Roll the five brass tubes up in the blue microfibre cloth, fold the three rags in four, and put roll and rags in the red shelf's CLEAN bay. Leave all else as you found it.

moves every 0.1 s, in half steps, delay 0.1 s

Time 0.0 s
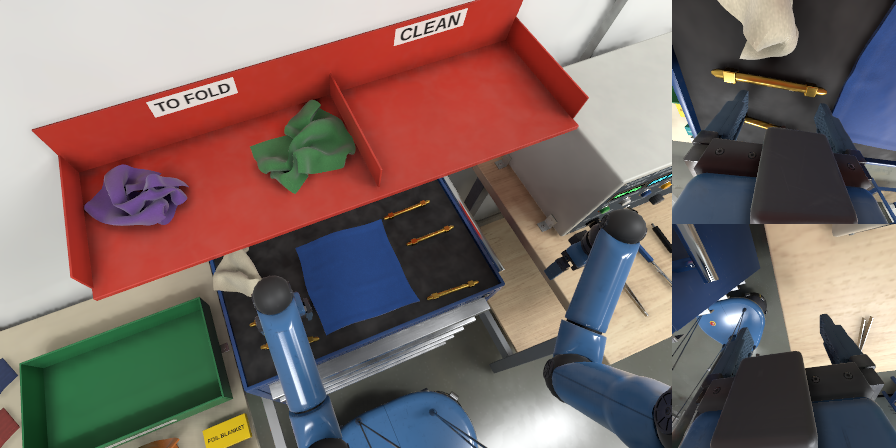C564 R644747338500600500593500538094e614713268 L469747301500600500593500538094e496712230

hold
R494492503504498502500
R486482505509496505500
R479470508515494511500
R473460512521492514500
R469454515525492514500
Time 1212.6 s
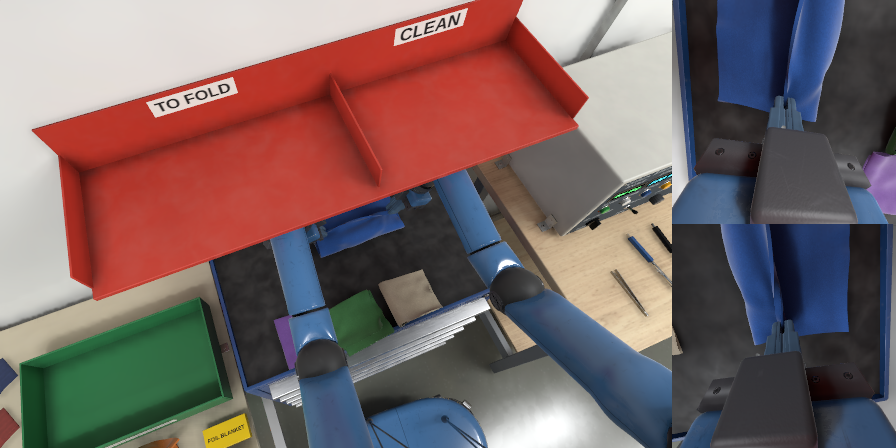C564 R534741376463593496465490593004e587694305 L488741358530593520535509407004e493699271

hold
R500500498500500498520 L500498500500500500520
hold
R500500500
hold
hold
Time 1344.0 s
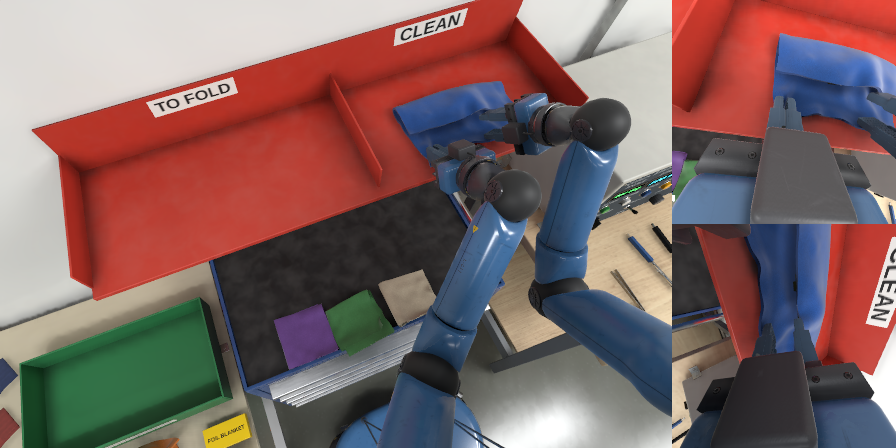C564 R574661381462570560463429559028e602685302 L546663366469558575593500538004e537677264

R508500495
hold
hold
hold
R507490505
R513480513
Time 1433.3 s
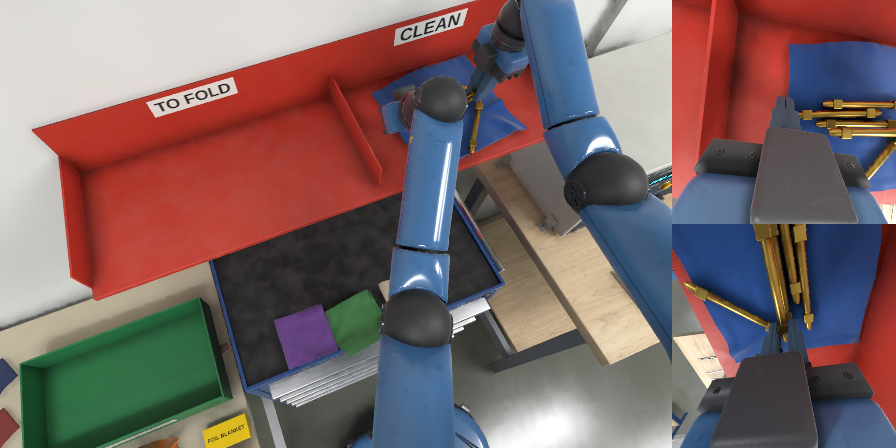C564 R570658399487599503455491589013e595625323 L526662385480581556594500534000e528642278

L500500498
hold
hold
hold
L502498500
L504500502
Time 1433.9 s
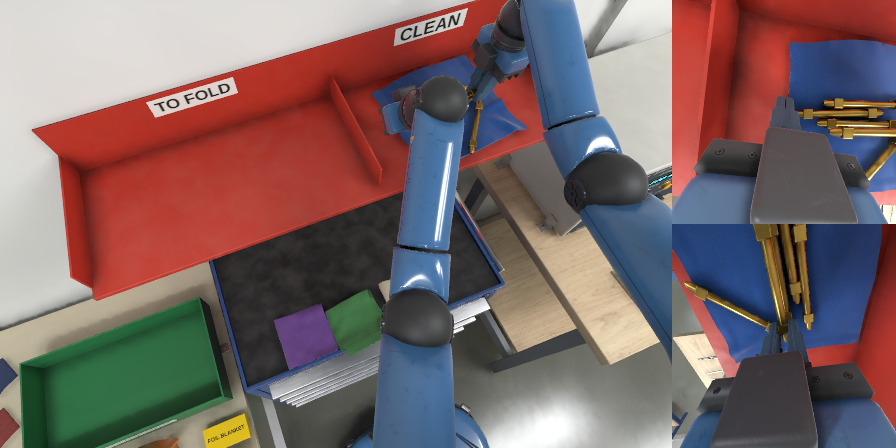C564 R570658399487599503455491589013e595625323 L526662385479581555594500534000e528642278

L506500503502500500500
L508500503
L510500503
L510500505
L510500505
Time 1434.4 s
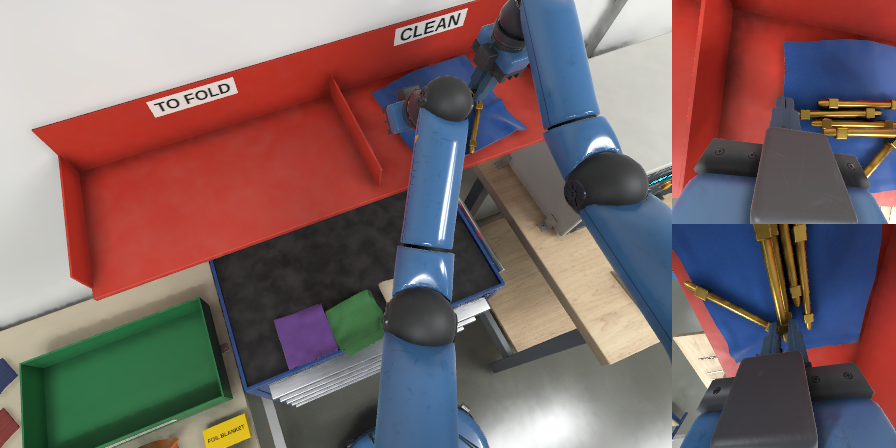C564 R570658399487599503455491589013e595625323 L529663386480581555594500535000e529641278

L510498503
L510498503
L510498505
L510500505500502498500
L510498505
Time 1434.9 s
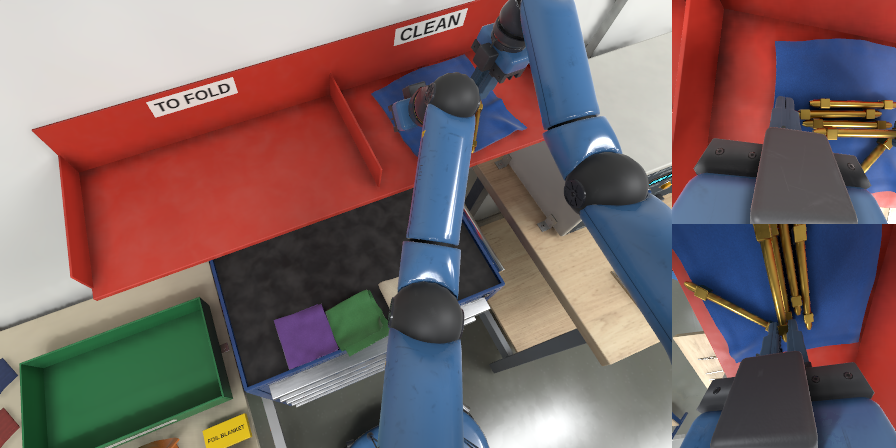C564 R570658399487599503455491589013e595625323 L531663388480581555594500534000e531638279

L508500503
L508498503
L506498503
hold
hold
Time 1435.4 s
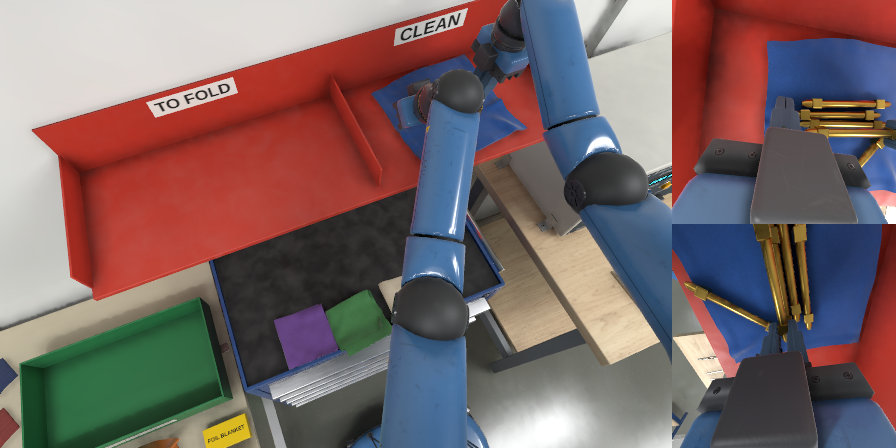C564 R570658399487599503455491589013e595625323 L534663389481581556594499534000e531635280

L500500498
hold
hold
hold
L498496496500502502538
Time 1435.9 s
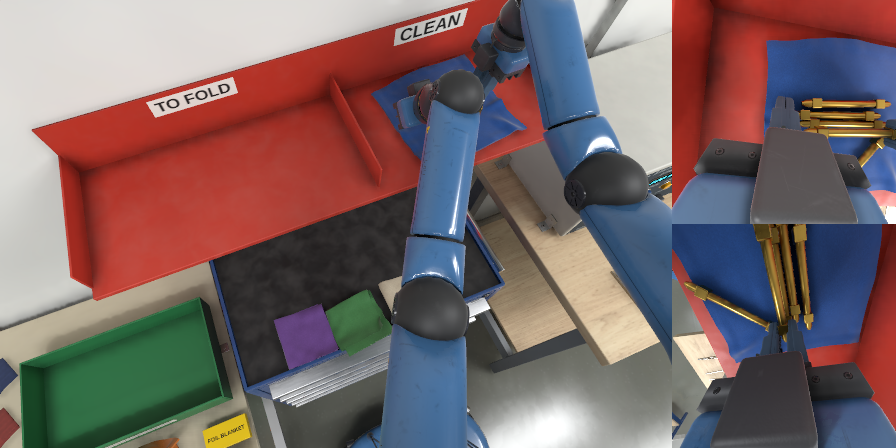C564 R570658399487599503455491589013e595625323 L534663389481581556594499534000e532635280

L493494495
L489490491502500502500
L487488487504500502500
L488484483506504503500
L490476481510506503500
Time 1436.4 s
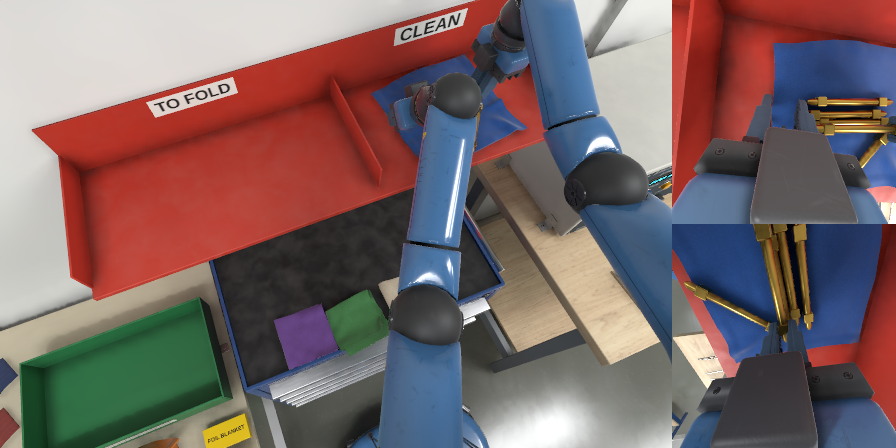C564 R570658399487599503455491589013e595625323 L531661387480579558595500532038e531639279

L494474476512506503500
L497474470512508503500
L505476461512510505500
L512478455514512505500
L518478450516514505500
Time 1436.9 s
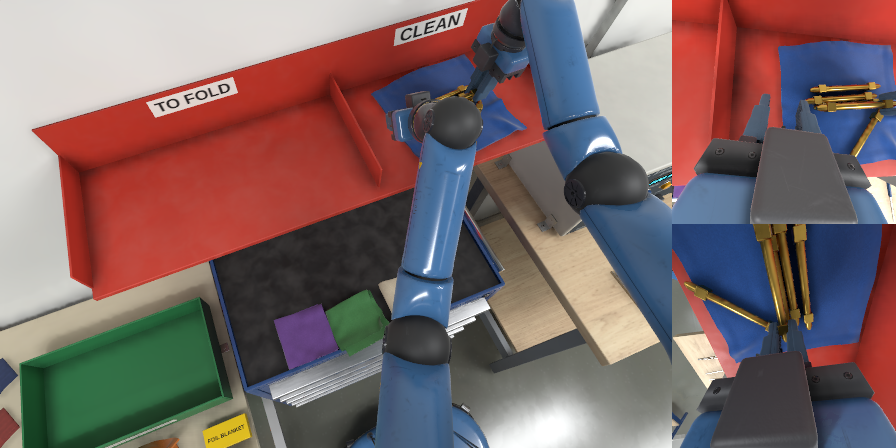C564 R570658399487599503455491589013e595625323 L531654378483571568597500524038e530654273

L516480450516512503500
L514484459512510503500
L511488469508508503500
L507494485506504501500
hold
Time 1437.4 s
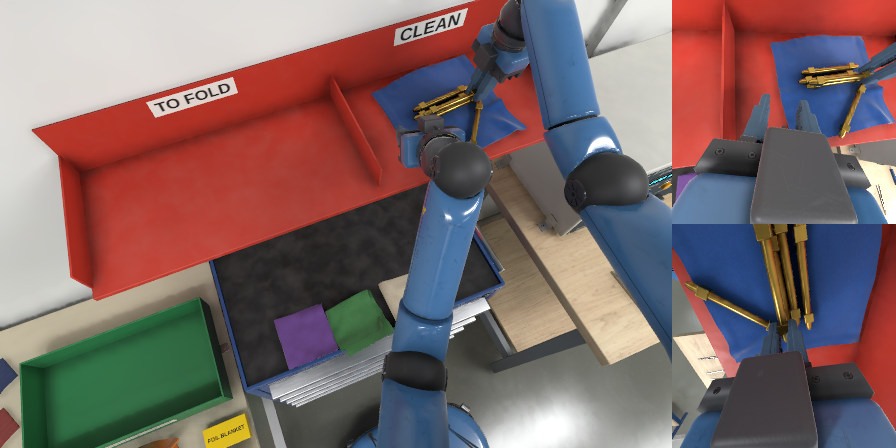C564 R570658399487599503455491589013e595625323 L534649367488562578599501515038e530667264

L500500500
hold
hold
R500498500
R498498502500498500500
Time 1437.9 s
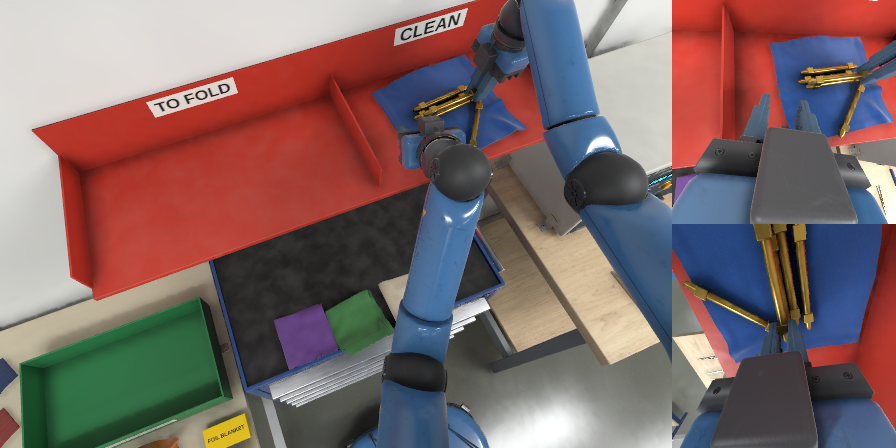C564 R570658399487599503455491589013e595625323 L534649367488561578599501515038e530668264

R496500504
R495500507500498500500
R495502509500496502500
R497502508
R499504506
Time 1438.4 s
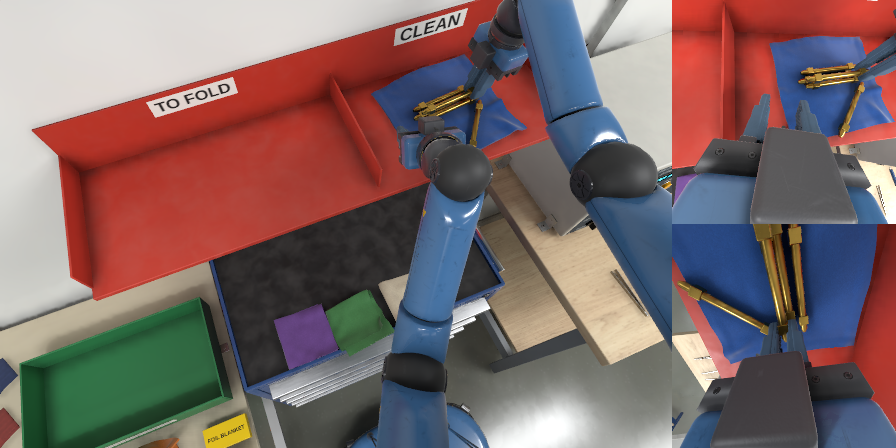C564 R569659401486599503452491587013e595620323 L534649367488561578599501515038e530668264

R497502506
R496502504
R498502502
hold
hold
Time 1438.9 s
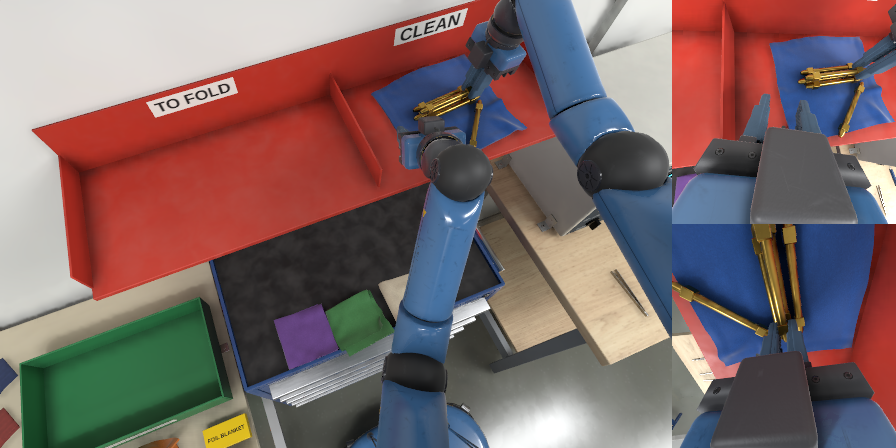C564 R568660402486599503452491587013e595614324 L534649367488561578599501515038e530668264

R500502500
hold
R500502498
R500504498
hold
R500502500
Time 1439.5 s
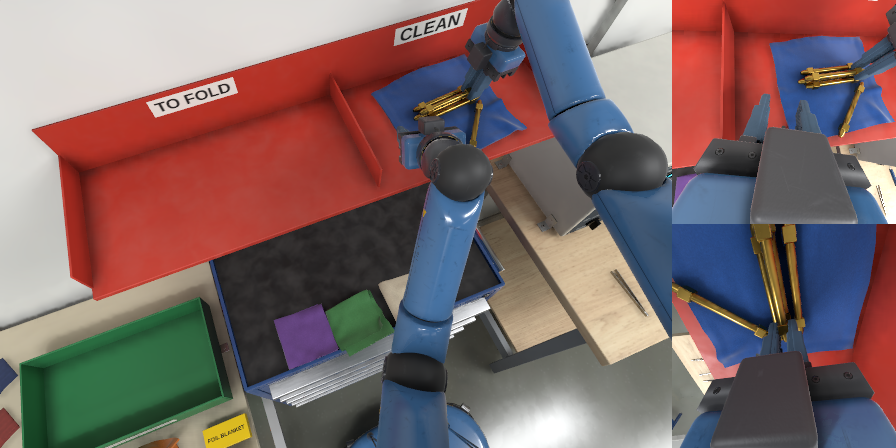C564 R568661402486599503452491587013e595615324 L534649367488561578599501515038e530668264

hold
hold
hold
R500500498500500500515
R500500498500500500511
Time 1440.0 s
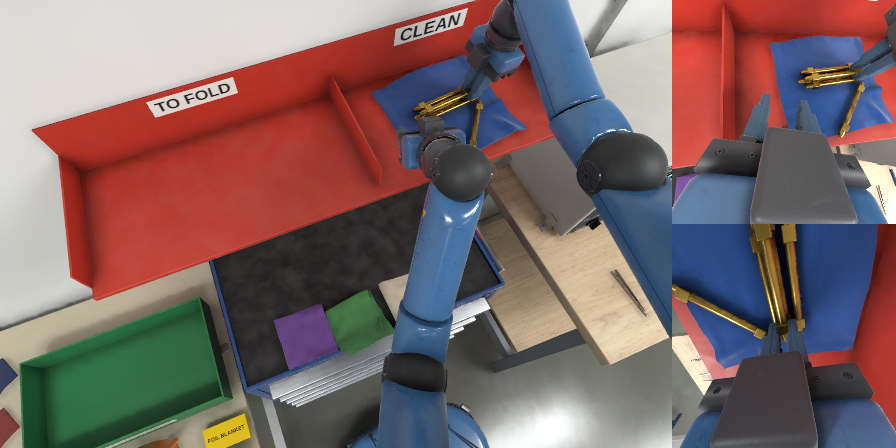C564 R568661402486599503452491587013e595615324 L534649367488561578599501515038e530668264

hold
hold
hold
hold
hold
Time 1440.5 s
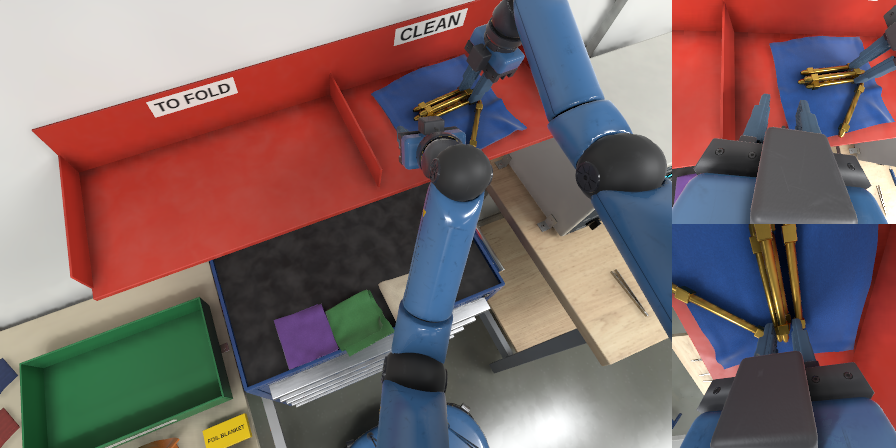C564 R568661402486599503452491587024e594615324 L534649367488561578599501515038e530668264

hold
hold
hold
R500496500
R500490500
R500488498
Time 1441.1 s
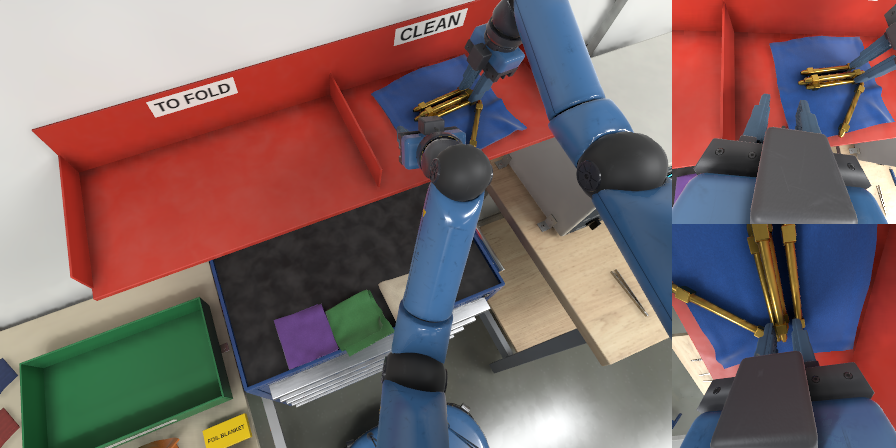C564 R568661402486599503452491587024e595615324 L534649367488561578599501515038e530668264

R500488498
R498486498
R498486498
R498490498
hold
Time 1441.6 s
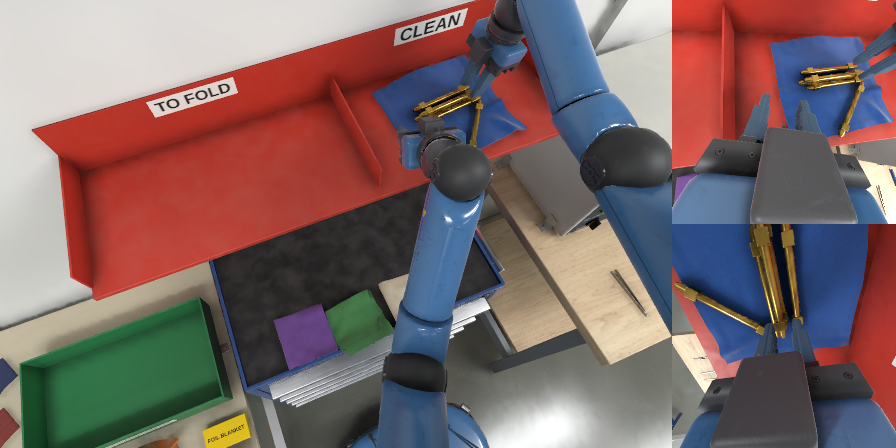C564 R568657402486599503452491587024e594612324 L534649367488561578599501515038e530668264

hold
hold
R498498498500494498505
R495498494502486498500
R493494493502478498500
R493496493502474496497
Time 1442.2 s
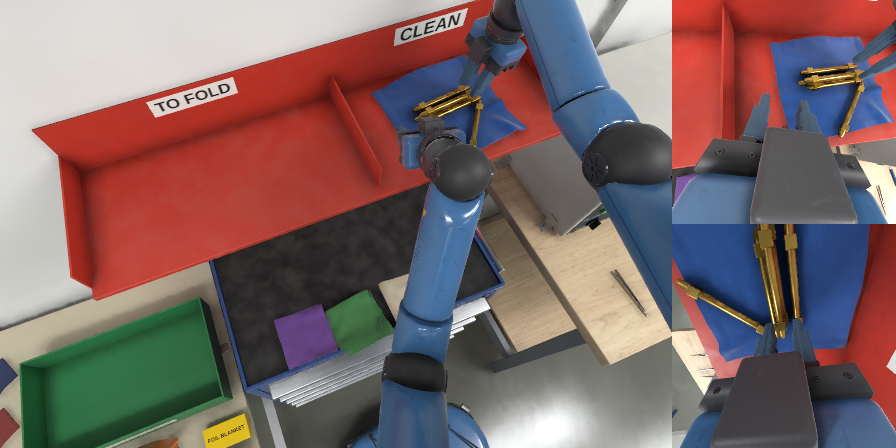C564 R567657402487599503448491585029e594612323 L534649367488561578599501515038e530668264

R493492493504472496500
R495496490504472496500
R495496492502472496500
R493496493502472498500
R493498493502472498500
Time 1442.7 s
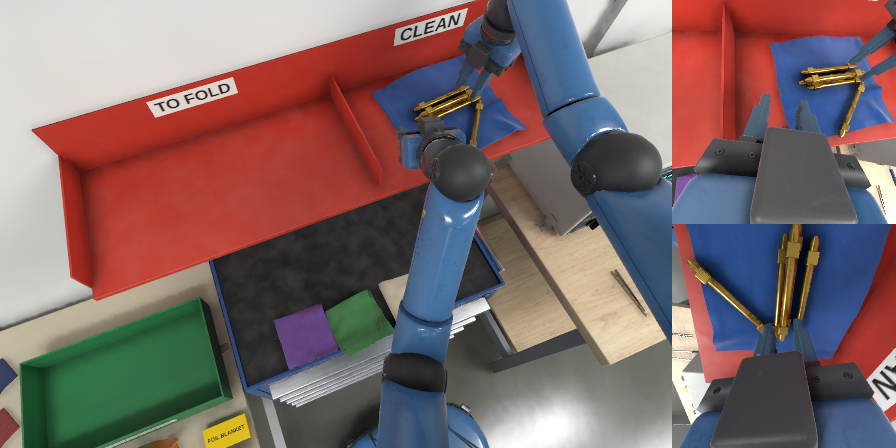C564 R565656400490600502427492568026e592613323 L534649367488561578599501515038e530668264

R493500495502472498500
R493500495502472498500
R493500495504472498500
R493500495504472498500
R495502494502472496500
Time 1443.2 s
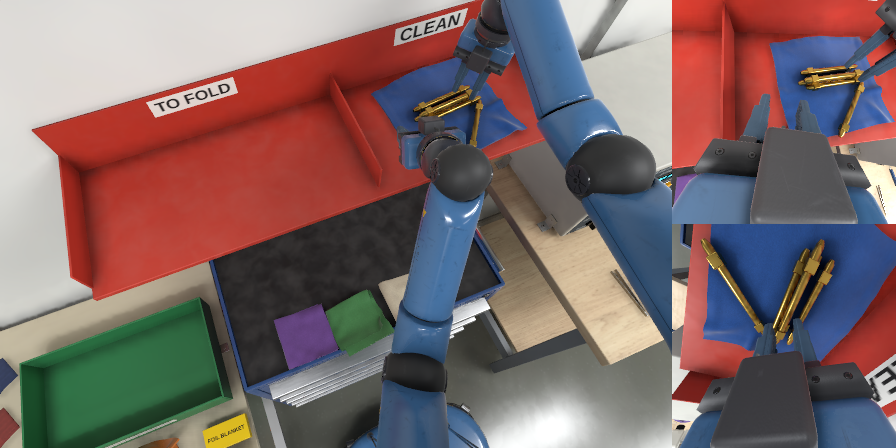C564 R564656398492600502411492545026e590615322 L534649367488561578599501515038e530668264

R496500496502476498500
R496498498502484500500
R498500498500492500500
hold
hold
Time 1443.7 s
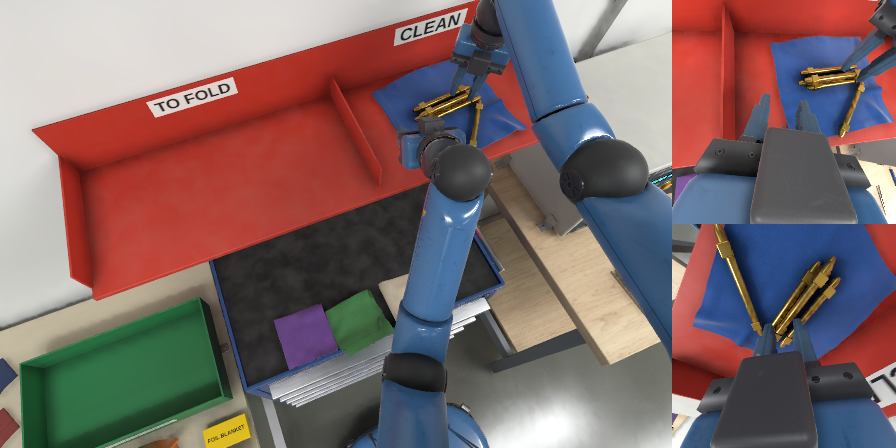C564 R562656398493600502404493528026e589616322 L534649367488561578599501515038e530668264

B499500500
B490500500
R500498498 B475500500
B464500500
B463500500
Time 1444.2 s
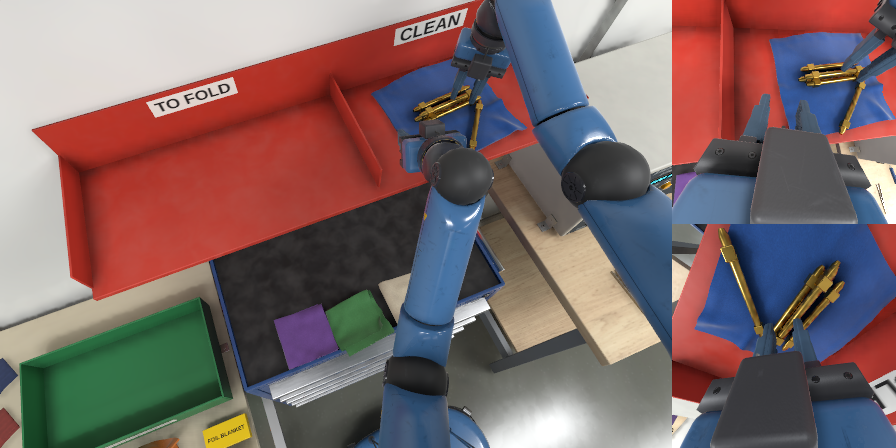C564 R563658395494600501404494528026e591616317 L535651365488562578599500515038e532668259

B473500500
L503496494 B488500500
hold
L485520533496500498500
hold
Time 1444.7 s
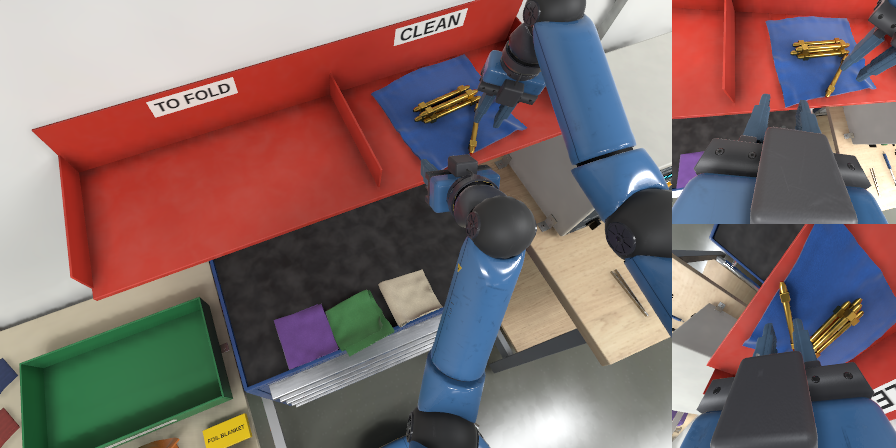C564 R570654378493600503404492528026e596616306 L543647348488560579599501515038e537668248

hold
hold
hold
L507490483
hold
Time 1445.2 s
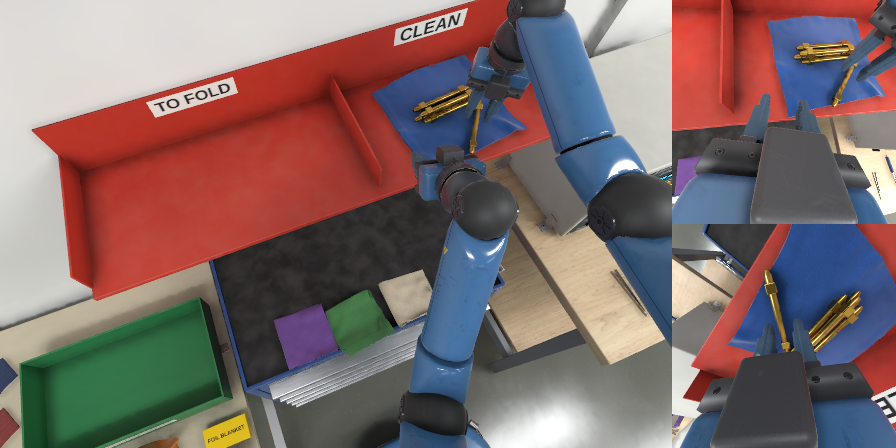C564 R569656383493600502404493528026e595616307 L541649352488561578599500515038e537667249

hold
B500500500
hold
hold
hold
